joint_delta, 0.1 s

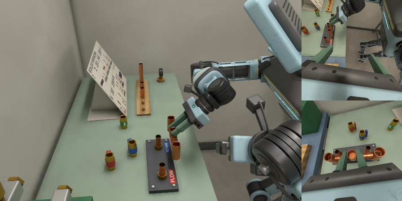R joints 115 16 -76 114 -143 98 78, 555 12 155, 75 12 -64, 16 -99 -1, 27. L joints 105 64 -28 103 133 -102 141, 418 289 309, -8 -74 -67, -99 10 0, 110. Torso joints 302. Base. Camera 620 707 698, 2 -86 -52, -100 0 -3

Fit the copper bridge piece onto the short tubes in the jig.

R496492496493492496502473 L500500500501500501500500 B500500500
